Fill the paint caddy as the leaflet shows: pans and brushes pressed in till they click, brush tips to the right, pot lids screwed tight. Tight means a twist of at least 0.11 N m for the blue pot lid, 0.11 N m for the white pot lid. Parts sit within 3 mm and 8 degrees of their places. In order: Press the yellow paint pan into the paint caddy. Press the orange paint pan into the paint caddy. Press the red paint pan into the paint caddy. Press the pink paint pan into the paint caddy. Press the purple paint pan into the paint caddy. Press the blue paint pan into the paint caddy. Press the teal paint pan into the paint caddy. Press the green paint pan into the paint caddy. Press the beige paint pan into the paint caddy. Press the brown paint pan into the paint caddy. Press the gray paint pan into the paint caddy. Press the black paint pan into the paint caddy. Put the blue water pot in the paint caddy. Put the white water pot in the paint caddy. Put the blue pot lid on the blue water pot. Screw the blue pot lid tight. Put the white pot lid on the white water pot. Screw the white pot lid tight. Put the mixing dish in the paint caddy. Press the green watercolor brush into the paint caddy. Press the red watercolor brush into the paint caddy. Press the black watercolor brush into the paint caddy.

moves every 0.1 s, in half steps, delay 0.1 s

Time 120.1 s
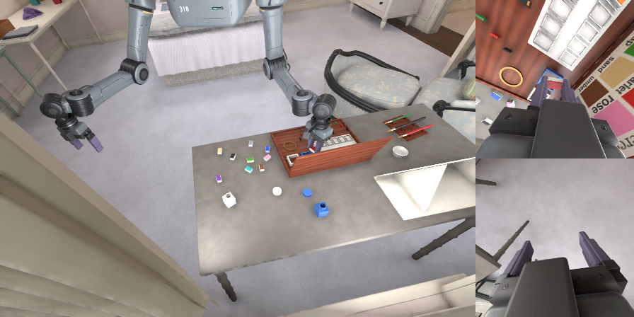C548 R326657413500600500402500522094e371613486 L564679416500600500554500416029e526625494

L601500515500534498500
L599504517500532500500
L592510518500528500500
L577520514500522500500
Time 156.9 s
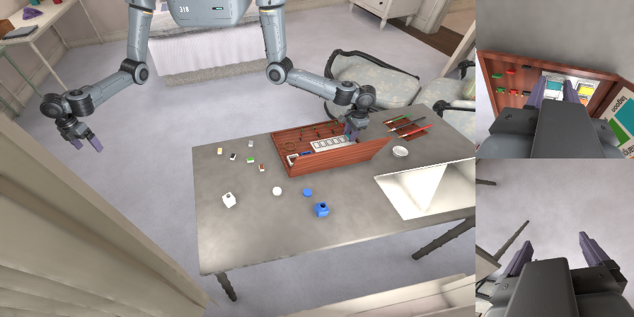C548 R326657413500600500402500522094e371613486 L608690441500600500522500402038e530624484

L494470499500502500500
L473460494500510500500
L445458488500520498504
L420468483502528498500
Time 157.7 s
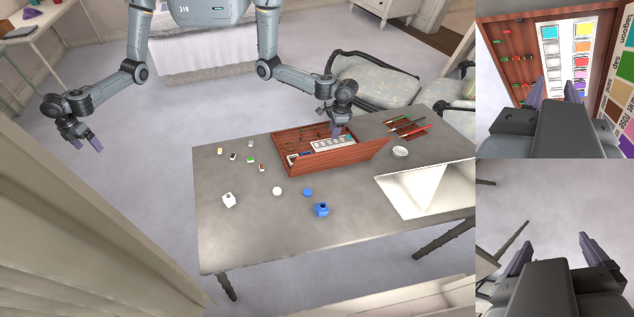C548 R326657413500600500402500522094e371613486 L584678435502600501490501400042e519625496

L414500480502538500500e469496528
L418502481500538502500e480494528
L420504481500538502500e486494528
L423504479500538500500
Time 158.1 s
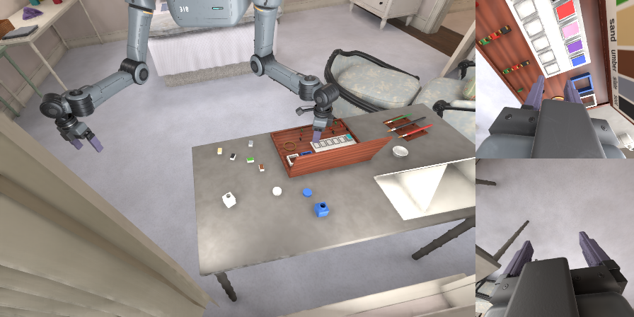C548 R326657413500600500403500522094e371613486 L565678431502600501462502408042e513624504

L423506479500538500500
L424508482500538500500
L424508484500538500500
L422506483500538502500
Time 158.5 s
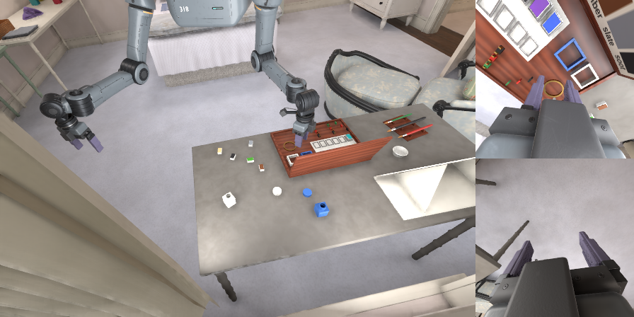C548 R326657413500600500402500522094e371613486 L548679426503600501437503423042e514623510

L420508483500538502500
L420508483500538500500
L417508484500538500500
L413506486500538500500
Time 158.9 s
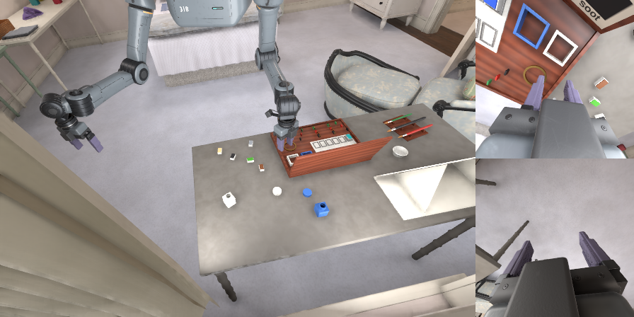C548 R326657413500600500403500522094e371613486 L530681423503600500417503445042e518623512

L409506487500538500500
L402508487502536502500
L401508487501534504500
L409504487499530504500
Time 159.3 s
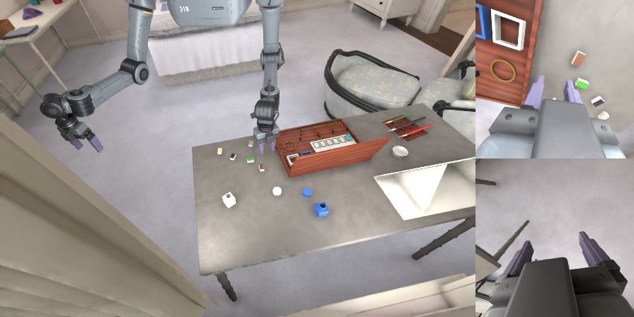C548 R326657413500600500402500522094e371613486 L509683420503600500405503470042e523623509

L424504490501522504500
L446504495501514504500
L466502497
L486500499500502502500
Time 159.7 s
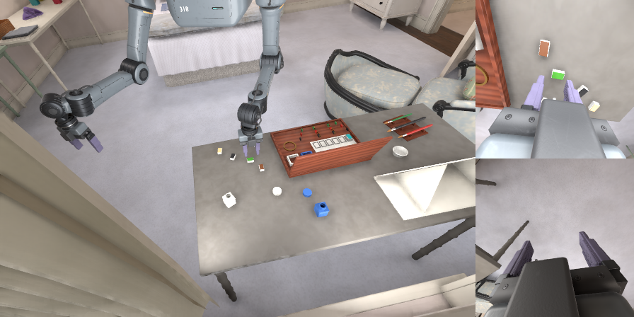C548 R326657413500600500402500522094e371613486 L495683418501600500401501485042e523624504

L496500499
hold
hold
L500518500
L500536498
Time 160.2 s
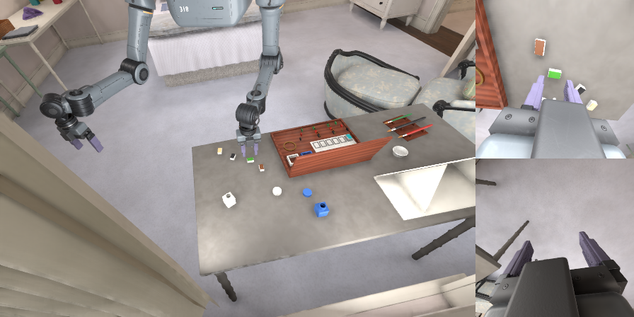C548 R326657413500600500403500522094e371613486 L493683418500600500401500485042e522624503

L500540498
L500536500
L500526500
L502516500500500500482
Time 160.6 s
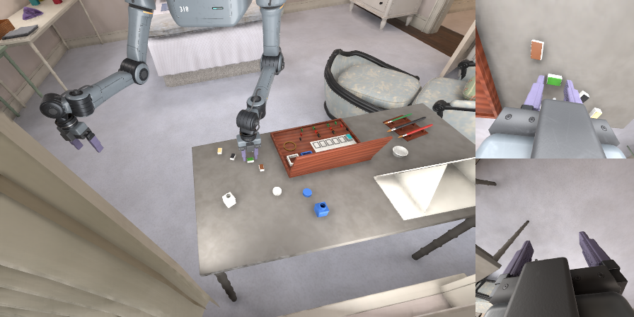C548 R326657413500600500402500522094e371613486 L493692417500600500401500485042e524624502

L500508500
L500504500
hold
hold
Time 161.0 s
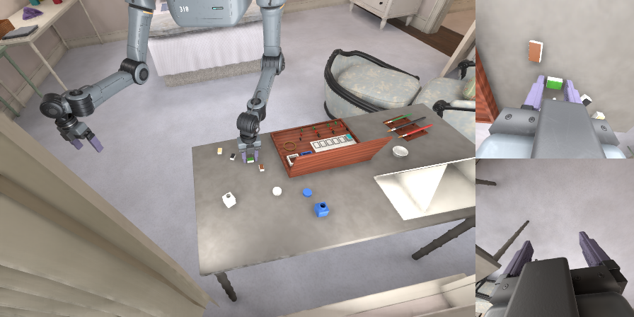C548 R326657413500600500402500522094e371613486 L493694417500600500401500485038e524624501

hold
hold
L500500500500500500492
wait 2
L500484500500500500490
L506468501500498500500
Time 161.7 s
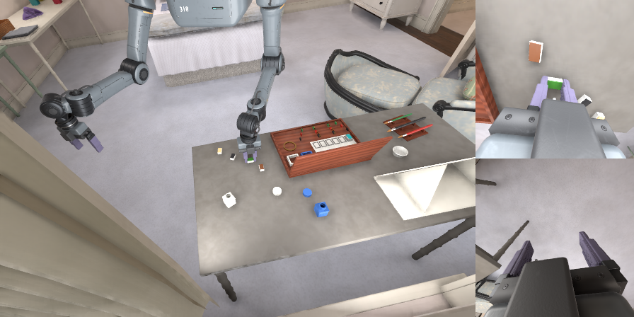C548 R326657413500600500402500522094e371613486 L494694417500600500401500485029e524624501

L532460505500490500500
L562460507500480498500
L584466510498470498500
L594474510496464499500
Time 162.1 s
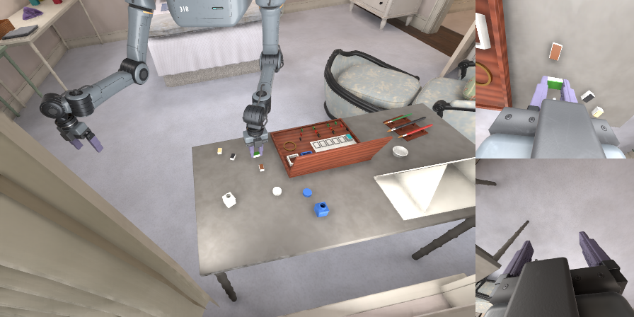C548 R326657413500600500403500522094e371613486 L503685418500600499403500475029e523624506

L594482512498462500500
L590486511498462498500
L586488510498462498500
L584488510500462498500
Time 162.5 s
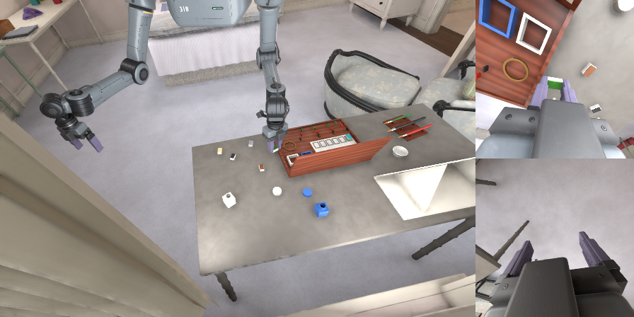C548 R326657413500600500403500522094e371613486 L523681421501600498415500448029e519623512

L579490511500462498500
L578490510500462498500
L575488512500462498500
L575488514500462498500
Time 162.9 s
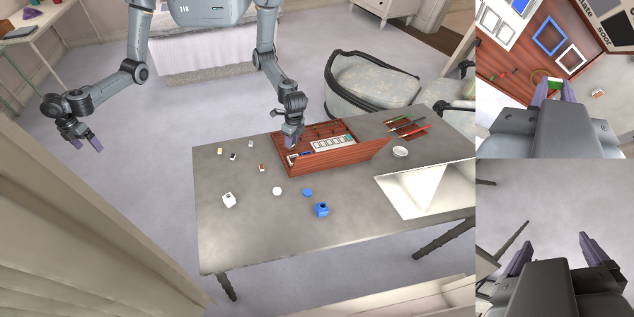C548 R326657413500600500402500522094e371613486 L541679424502600499434500425029e515623512

L574488516500462498500
L574490518500462498500
L575492520500462498500
L575492520500464498500
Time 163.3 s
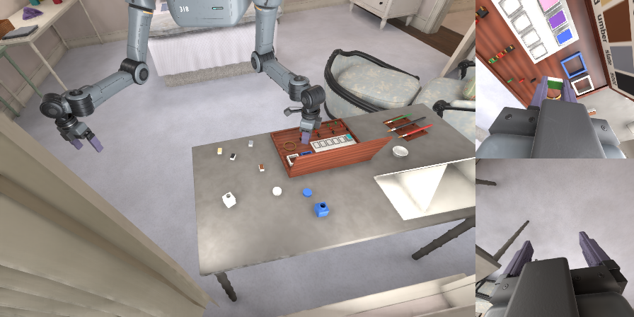C548 R326657413500600500402500522094e371613486 L558676428503600500458501409029e514623509

L577494523500464498500
L581498523500462498500
L585504522502462498500
L587508523502462500500
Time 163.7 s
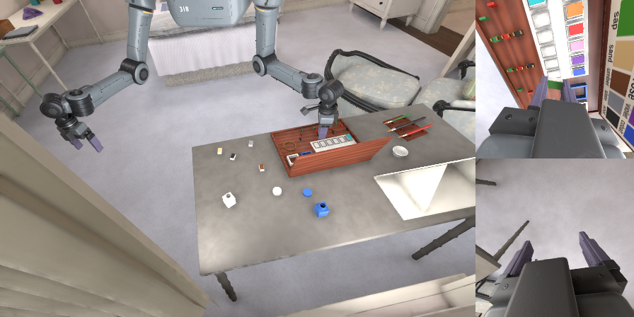C548 R326657413500600500402500522094e371613486 L575676433504600501486501401029e516624504

L591514524500462502500
L592520522500464502500
L578528519498472502500
L561536513498478502500
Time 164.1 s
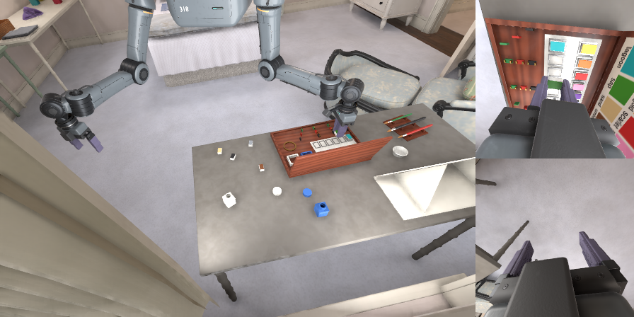C548 R326657413500600500403500522094e371613486 L595679437501600502514501401029e523625494

L531536507498488502500
L510528502
L500516502
hold
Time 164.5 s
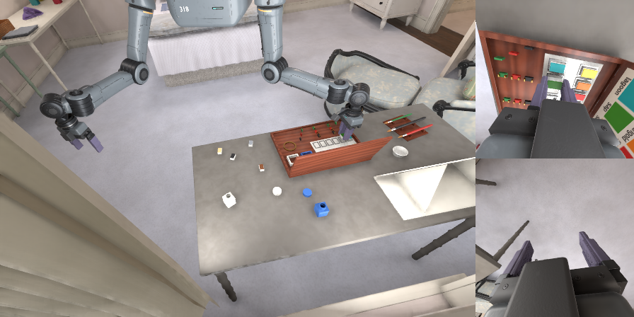C548 R326657413500600500402500522094e371613486 L601686439500600500521500402029e525625488

hold
hold
L498504498
L500508498
L500512498
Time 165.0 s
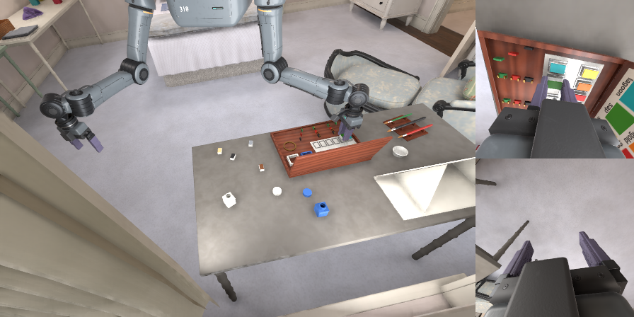C548 R326657413500600500402500522094e371613486 L601687439500600500521500402029e525625488

L500512500
L500512500
L500512500
L500510500
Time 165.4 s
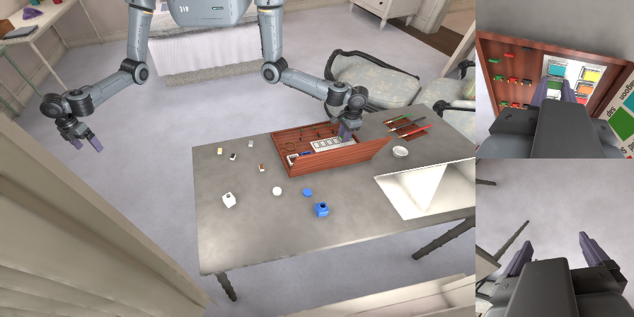C548 R326657413500600500402500522094e371613486 L601689439500600500521500402029e525625487

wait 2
L500506500
L500502500500500498515
L500502500500500500509
hold
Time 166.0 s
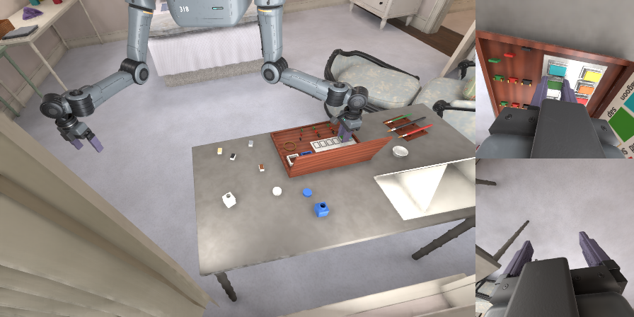C548 R326657413500600500402500522094e371613486 L601689439500600500521500402029e525625487

hold
hold
hold
hold
hold
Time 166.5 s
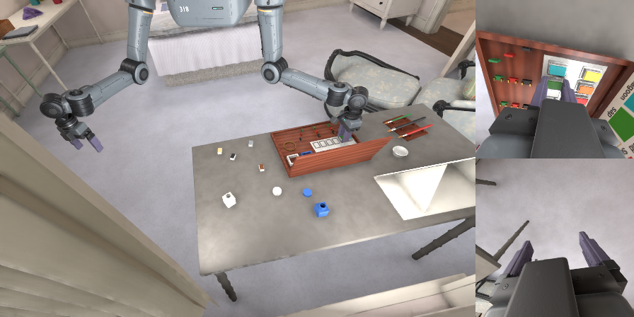C548 R326657413500600500402500522094e371613486 L601689439500600500521500402029e525625487

hold
hold
L500496500
L500486500
L496474499500500498500
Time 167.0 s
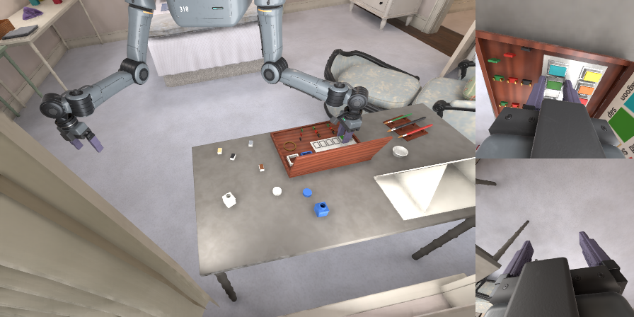C548 R326657413500600500402500522094e371613486 L601689439500600500521500402038e525625487

L474468497503500497500
L448470495505500497504
L422482493505500497500
L404492492505504497500
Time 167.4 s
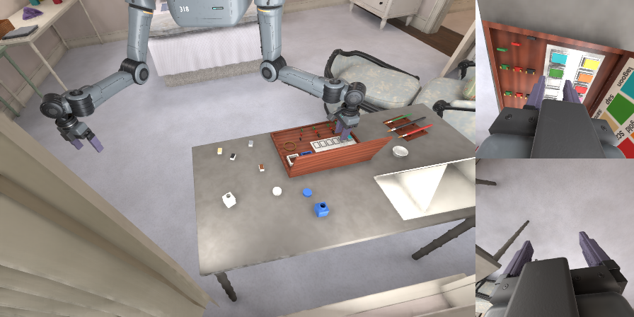C548 R326657413500600500402500522094e371613486 L595683438502600502521501402038e523625493

L397496492503504497500
L398498490500504498500
L396502490498506502500e473490549
L398502490498506502500e478490546
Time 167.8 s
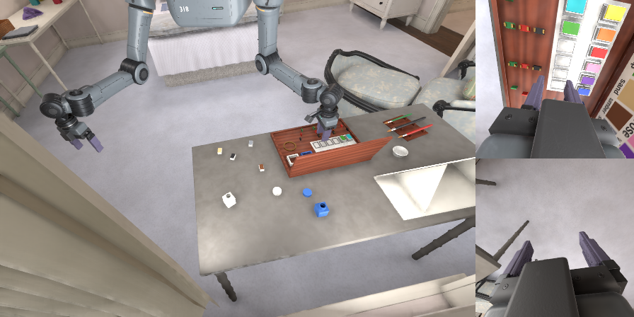C548 R326657413500600500402500522094e371613486 L573681436505600504518503402042e518624507

L397502494498506502500
L397502494498506500500
L397500494498506500500
L398500497498506502500
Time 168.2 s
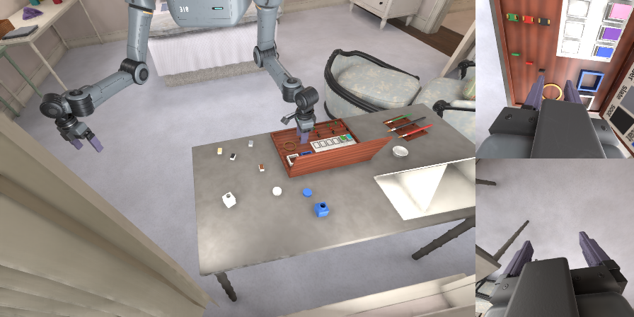C548 R326657413500600500402500522094e371613486 L550682435505600502514502401042e518621518

L398500499498506502500
L396498498498508502500
L398498501498508502500
L398498501498506502500
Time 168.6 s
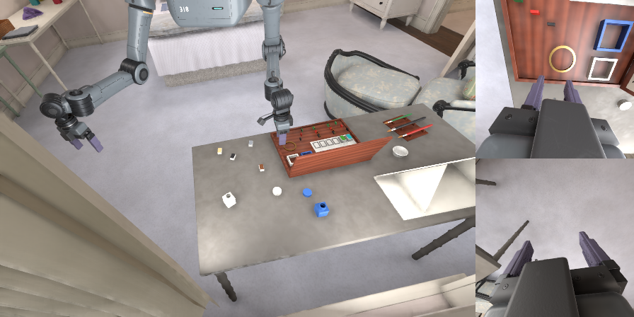C548 R326657413500600500403500522094e371613486 L527682434505600501509500400042e528619523

L396498500500506502500
L396498500500506502500
L398498501497506503500
L398500501497506503500
